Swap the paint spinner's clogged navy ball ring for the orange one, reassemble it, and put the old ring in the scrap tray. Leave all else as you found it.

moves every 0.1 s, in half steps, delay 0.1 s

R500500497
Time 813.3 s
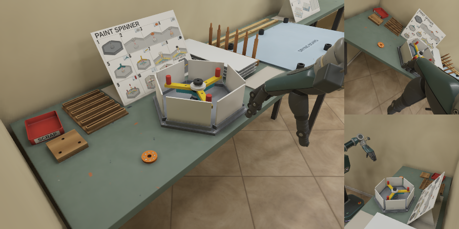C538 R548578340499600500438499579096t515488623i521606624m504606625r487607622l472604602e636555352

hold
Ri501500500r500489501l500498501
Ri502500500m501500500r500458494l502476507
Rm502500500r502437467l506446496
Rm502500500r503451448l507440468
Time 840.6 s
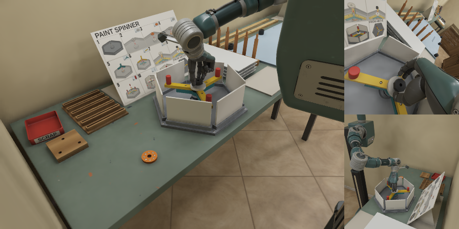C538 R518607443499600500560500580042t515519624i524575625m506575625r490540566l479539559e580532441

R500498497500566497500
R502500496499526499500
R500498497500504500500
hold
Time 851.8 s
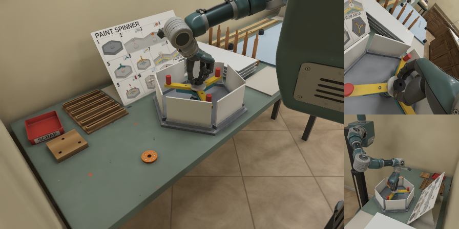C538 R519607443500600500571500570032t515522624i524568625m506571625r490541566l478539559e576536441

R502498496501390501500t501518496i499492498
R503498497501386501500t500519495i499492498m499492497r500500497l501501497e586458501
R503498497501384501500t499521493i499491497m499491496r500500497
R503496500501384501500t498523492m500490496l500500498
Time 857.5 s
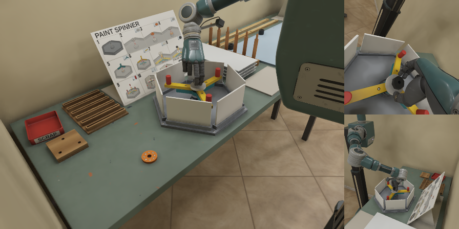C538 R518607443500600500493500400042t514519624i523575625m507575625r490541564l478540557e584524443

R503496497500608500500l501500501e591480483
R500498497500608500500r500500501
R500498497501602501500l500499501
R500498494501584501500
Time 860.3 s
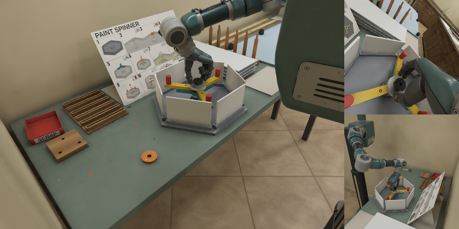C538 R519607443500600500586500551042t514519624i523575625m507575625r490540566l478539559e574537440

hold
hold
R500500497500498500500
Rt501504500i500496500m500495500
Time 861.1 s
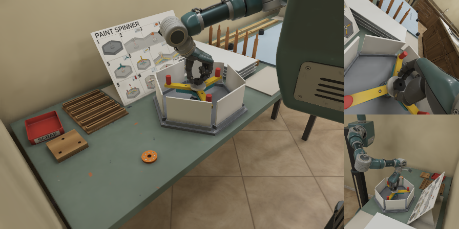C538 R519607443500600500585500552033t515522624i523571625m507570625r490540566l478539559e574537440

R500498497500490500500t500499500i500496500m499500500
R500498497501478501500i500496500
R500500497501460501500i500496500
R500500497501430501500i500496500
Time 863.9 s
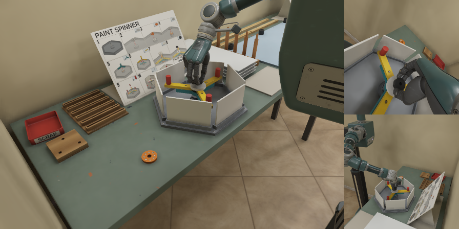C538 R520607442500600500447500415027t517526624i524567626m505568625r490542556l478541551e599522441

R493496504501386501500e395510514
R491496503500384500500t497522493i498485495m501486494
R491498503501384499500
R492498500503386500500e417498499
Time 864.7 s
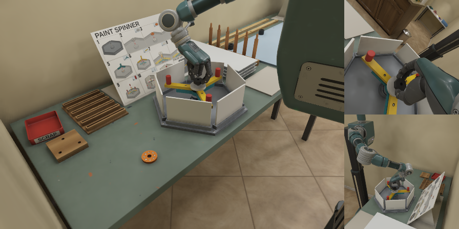C538 R519607443500600500588500453026t512526624i525565625m507569625r490542556l478541551e567524443

R495496494500460500500
R497498494
Rt504522493m498485495
Rt504520495i498488497m499487496
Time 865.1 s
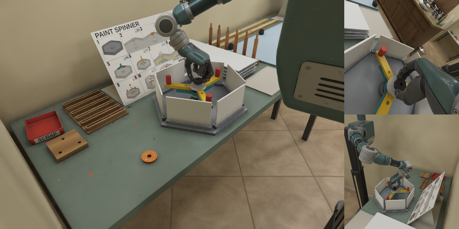C538 R519607443500600500598500479026t513526624i524565625m507569625r490542556l478541551e564522442

R497498494500504500500t502509498i499495498m500494498
R496498493500508500500t499500500i500501500m501500500
R497498494500514500500t500499500i500501500m500501500
R497498494500520500500t500499500i500501500m500501500
R497498494500546500500t500498500i500501500m500502500
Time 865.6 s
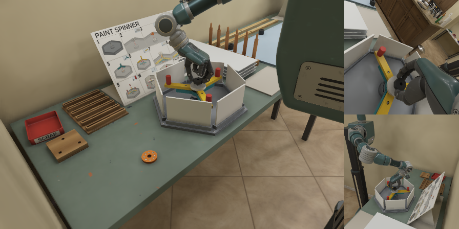C538 R519607443500600500597500475030t513524624i525567625m507571625r490542556l478541551e564523442

R499498496500580500500t500496500i500503500m500503500e516506502
R500498497500604500500t501495500i499507499m500505499r500500503l500499502
R500498497500610500500t502496500i499507499r500499504l501498505
R500498497500610500500i498506500m499502500r500500505l500499504e558506503
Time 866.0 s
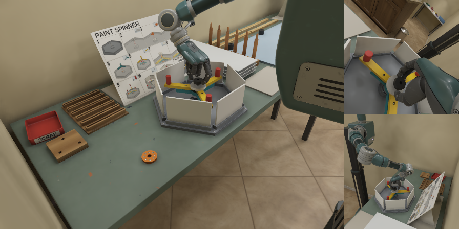C538 R519607443500600500574500432038t513521624i525572625m507575625r490542557l478541552e568524443

R500496497500608500500i499501501m499499501r500500504
R501496499499608499500r500500503l500500502
R503498497500608500500e588492494
R503498497500610500500r500500502l501500502
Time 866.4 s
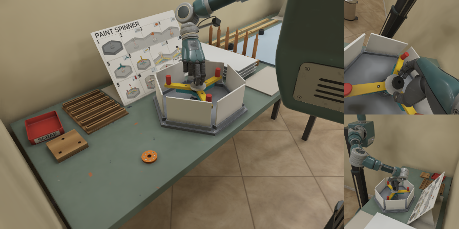C538 R518607443500600500505500400043t514518624i523576626m506576626r490542563l478540556e582524443

R502498496499610501500i501499500
R502498496499608501500l500500502
R502498496500606500500r500499501l500500501
R500496497501594501500
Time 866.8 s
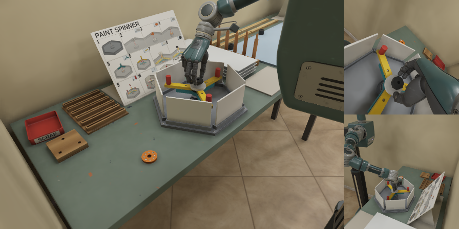C538 R519607443501600499433500425042t514518624i524575626m506575626r490542564l478540558e600522440

R500498494501576501500r500499501l501499501
R500500494500562500500
R499498496500558500500
R499498496500554500500
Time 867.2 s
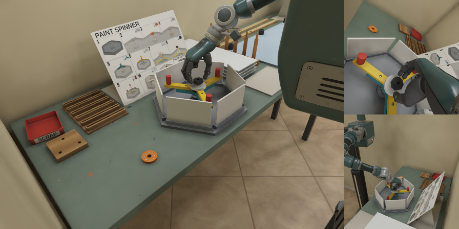C538 R519607443500600500403500474042t514518624i524575626m506575626r490541566l479539560e610519437

R500498492499550501500
R502498493500548500500
R500498494500548500500
R499500496500552500500
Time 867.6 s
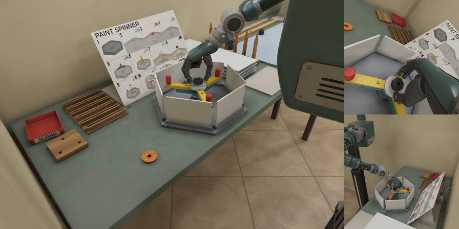C538 R519607443500600500401500510042t514518624i524575626m506575626r490541566l479539560e614518436

R502502496499558499500
R500500497499562499500
R499498499500568500500e477506511
R499500499501584499500
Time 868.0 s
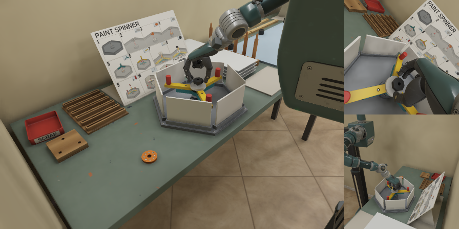C538 R519607443500600499412501548042t514518624i524575626m506575626r490541566l479539560e613519436

R499498499501600499500
R499500496499608499500
R500500497499610499500
R500500497500610497500
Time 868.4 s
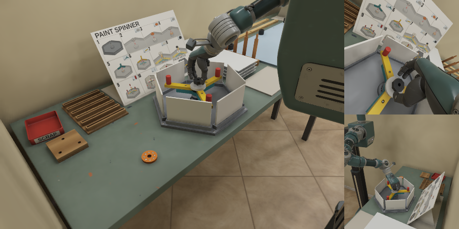C538 R519606443499600500460500592042t514518624i524575626m506575626r490541566l479539560e602524440

R502502496500610497500
R502502496500610497500e415534503
R502502496497610497500
R500498497497610497500
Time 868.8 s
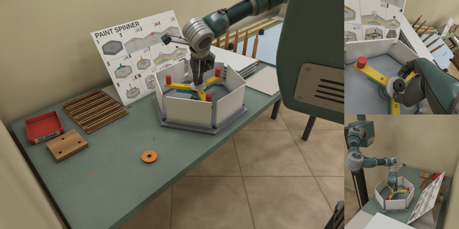C538 R519607443499600501536500593042t514518624i524575626m506575626r490541566l479539560e584532441

R502500496497600497500
R502500496499562499500
R502500496500524500500
hold
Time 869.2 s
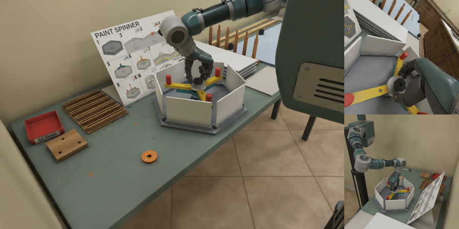C538 R518607443500600500585500552042t514518624i524575626m506575626r490541566l479539560e574538440

hold
R500498497500498500500t501502501i500495500m500496500
R500498497500496500500t501504501i500494500m500494500
R500498497500496500500i500494500m500494500
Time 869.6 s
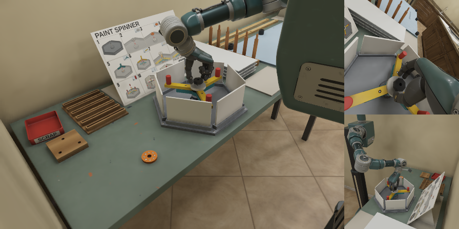C538 R519607443500600500586500551040t515519624i524574626m506574626r490541566l479539560e574538440

R500500497500496500500t500505500i500494500m500494500
R500500497500494500500t500505500i500494500m500494500
R500498497500490500500t500501500i500494500m500499500e503490503
R500498497500478500500t500507498i499497499m500496498
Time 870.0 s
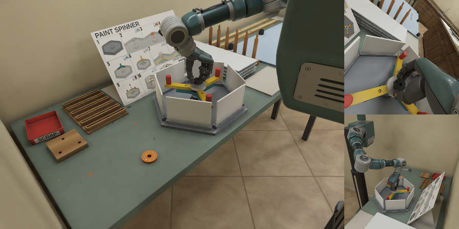C538 R519607443500600500584500554030t515523625i524566626m506568626r490541566l479539560e575538440

R500500497500460500500t500517495i498493497m500492496r500500498l500501498
R499500496501430501500t501525493i498489496m499488495r500500497l501500497
R500498497501402501500t501519495i499491497m500491497r500500497l501500497
R502496496501388501500r500500497l501500497e575460506
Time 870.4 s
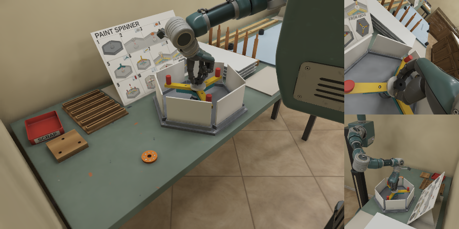C538 R518607443500600500565500576027t515524624i524565625m506568625r490541564l479539558e578535441

R503496497501386501500t501520495m500490497r500500497
R501496499501386501500t501522493i498490497m499489496r500500497l500500498
R501496499501386501500t501525493i498489497m499488496r500501497l500500498
R501496499501384501500t501526491i498488496m500488495l500501498
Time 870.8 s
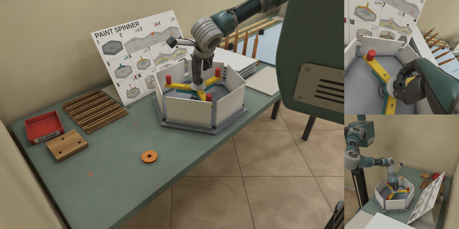C538 R518607443500600500491500600027t516524624i524565625m506567625r490540560l479539555e594528441

R503496500500388503500r500501497l500501498
R504496502501402504500t500526491l500501498
R503496503500418503500e540470487
R503496503501428501500t499525492r500501499l500501499
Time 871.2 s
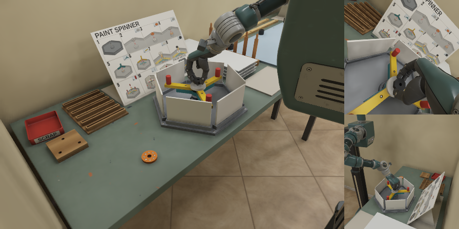C538 R519607442501600500424501565026t517525624i524565625m507567625r490541557l478540552e610521437

R501494504500438503500
R501494504500446503500
R500494506501452501500
R498494507501454501500
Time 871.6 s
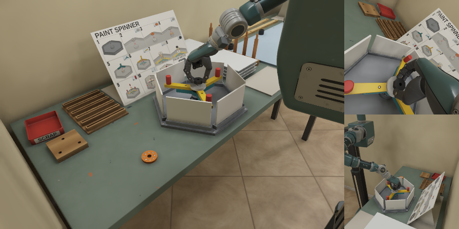C538 R519607442501600500403501523026t517525624i524565625m507567625r490542556l478541551e613517436

R498494507501454501500
R498494507501452501500
R498494507501450501500t497525492r499501499
R497494508500450503500
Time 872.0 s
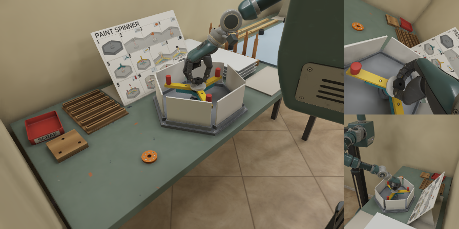C538 R519607442501600500401501489026t518525624i524565625m507567625r490542556l478541551e612517437

R497494508500448503500
R497494508500430500500
R496496507500406500500
R496496507500390503500
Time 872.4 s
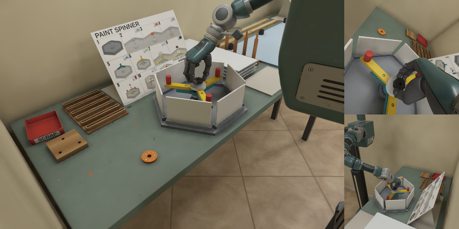C538 R520607442501600500414501449026t517526624i524566625m507568625r489543556l478541551e607519439

R494496505500386503500t497523493m499486495
R494496505500386500500
R493496504500386500500e396514513
R491496503500386500500
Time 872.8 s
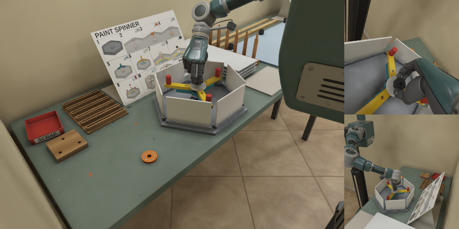C538 R520607442500600500476500403026t516526624i524566625m507569626r489543556l478541551e590525442

R493496501501384501500
R494496500501384501500e419496499
R493494498503384500500
R494494497501386499500e442484497
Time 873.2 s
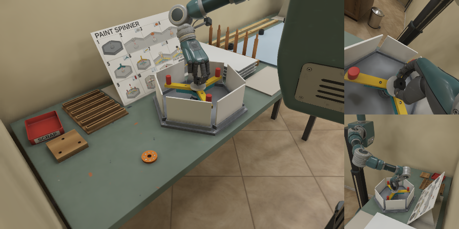C538 R520607443499600499554500416026t514527624i524566625m507569626r489543556l478541551e573525443

R496492496501386499500
R496492496500418500500
R497494494500462500500t504523493m499484494
Rt505522493i498489497
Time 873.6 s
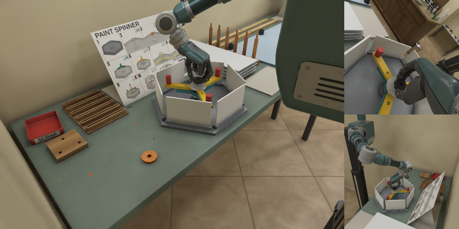C538 R519606443500600500597500475026t511526624i524564625m507569626r489543556l478541551e565523443

Rt505516496i499492498m499488496
R500498497501500499500
hold
R500494497500504500500
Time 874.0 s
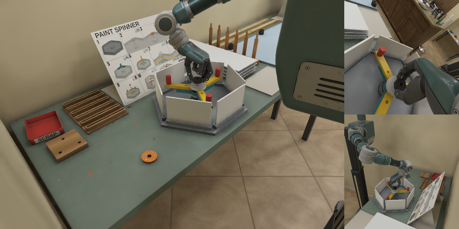C538 R519606443500600500598500478026t513525624i524564625m506568626r489543556l478541551e564522442

R502482496500518500500
R503470497500540500500
R509464497500570500500e530490505
R517466498500592500500e549492506
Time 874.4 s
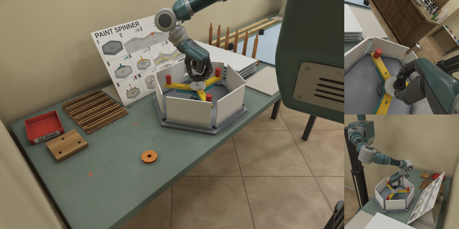C538 R519603443500600500594500466026t514525624i524564625m506568626r489543556l478541551e566522443

R524470499500604500500t504520495e568492505
R531476498500606500500t504522493i498490497m500487495e586494501
R541484497500608500500t504525492i498488496m500486494e603492496
R548490496499608499500e615488488
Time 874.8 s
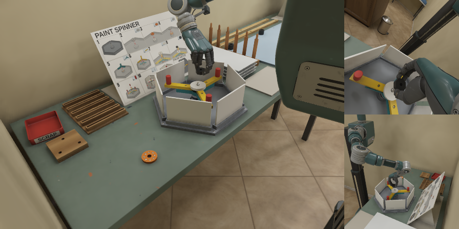C538 R523597443500600500550500413026t514525624i524564625m506568626r489543556l478541551e579520444

R552494497499606499500
R552498497500606500500
R552498497500606500500
R552498497499606501500
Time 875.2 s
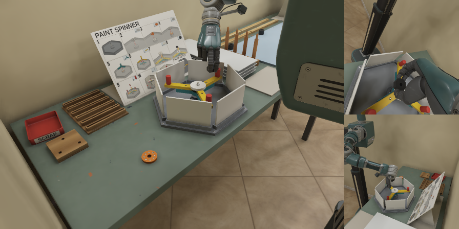C538 R533596443501600500476500403026t515525624i525564625m506568625r489543556l478541551e604517440

R554498496500606500500
R554498496500608500500
R552498497500608500500
R550498497500600500500e581468429
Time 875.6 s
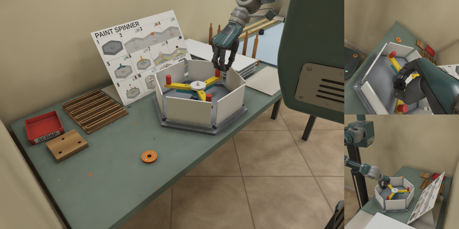C538 R544596443501600500415500447026t515525624i525564625m506568625r489543556l478541551e628512427

R538498497501580501500e557470444
R527498496501564501500
R526500498500554500500
R523500498497552500500
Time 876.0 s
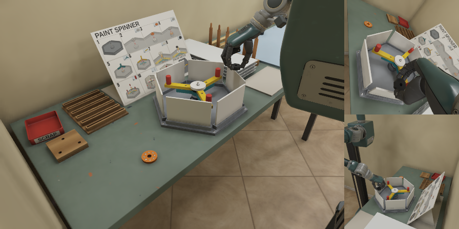C538 R553596443500600501400500504026t515525624i525564625m506568625r489543556l478541551e641505416

R523500495497552500500t504520494i498491497m499489496e519490474
R523498495500550500500t504518496i498492498m499490497e529510464
R524498496500550500500t504518495m500490496e534532457
R526498498500554500500t502518495e532542456
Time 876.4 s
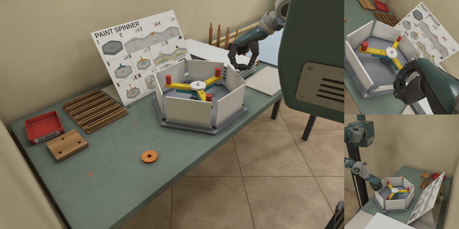C538 R559596443500600500408500540026t516525624i524564625m506567625r489543556l478541551e645503410

R534500498500574497500
R544502500500594497500m500491497
R550510500500604500500t501521494i498490497m499490496e521580452
R548524498500600500500t501523493i498489496m499488496e505570479
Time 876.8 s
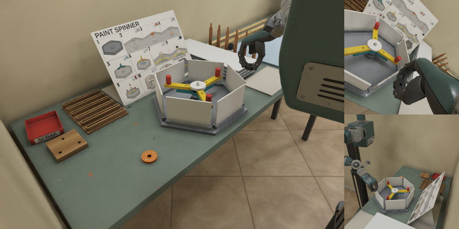C538 R566596443500600500439501579027t516525624i524565625m506567625r489543556l478541551e653514399

R535550500501576499500t502525492i498487496m500487495e482530528
R523576501500548497500i498488496m500487495e461492570
R510592502500524497500t502522494i498490497m500489496e446470595
R503594500499510499500t502519495i498491498m500490497e428468604
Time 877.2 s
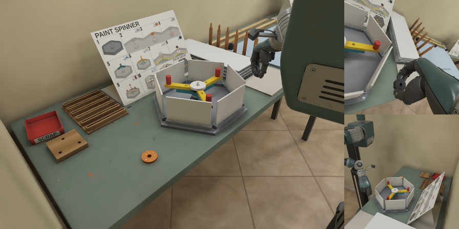C538 R574605443500600500490500599026t516525624i524564625m506567625r489543556l478541551e650522402

R500594497t502522494i498490497m500489496e405466615
R499588496t502524492i498488496m500488495
R497568494t502525492m499487495
R497544494
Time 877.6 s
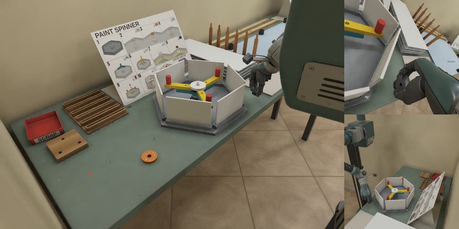C538 R574624443500600500493500600026t515525624i523564625m506567625r489543556l478541551e632516425

R500524494
R502514496t502518495i499492497m500490496
R501506499
Rm500491497
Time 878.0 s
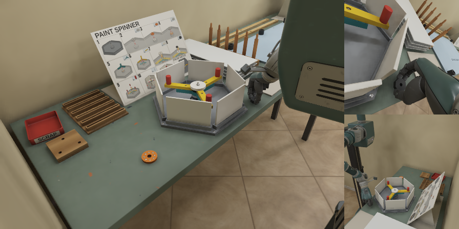C538 R574631443500600501494499600026t515525624i523564625m505567625r489543556l478541551e622517431

Ri499492498
hold
hold
R500502497
